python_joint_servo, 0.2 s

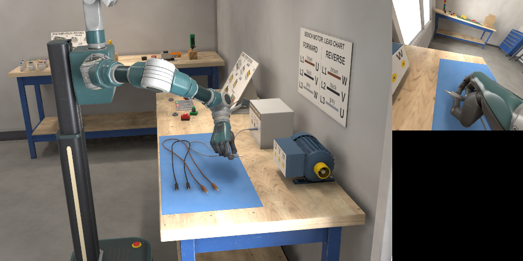R joints 101 50 -126 95 -114 93 -10, 544 -372 889, 30 -15 -94, -42 -91 1, 1, tips 19 34 106, 19 57 108, 6 45 63, -10 43 56, -22 42 51. Torso joints 688. Base. Camera 300 -1788 1502, 8 94 -33, 99 -9 -4
arm.servo_j([1.759, 0.865, -2.203, 1.659, -1.986, 1.617, -0.170])
arm.gripper.move(0.001)
arm.move_thumb(0.019, 0.034, 0.106)
arm.move_index(0.019, 0.057, 0.108)
arm.move_middle(0.006, 0.045, 0.063)
arm.move_ring(-0.010, 0.043, 0.056)
arm.move_little(-0.022, 0.042, 0.051)
torso.move(0.688)
base.move(0.000, 0.000, 0.000)

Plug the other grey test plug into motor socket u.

arm.servo_j([1.746, 0.900, -2.168, 1.678, -2.096, 1.555, -0.328])
arm.gripper.move(0.000)
arm.move_thumb(0.020, 0.041, 0.103)
arm.move_index(0.020, 0.051, 0.104)
arm.move_ring(-0.010, 0.042, 0.056)
arm.move_little(-0.022, 0.042, 0.050)
torso.move(0.686)
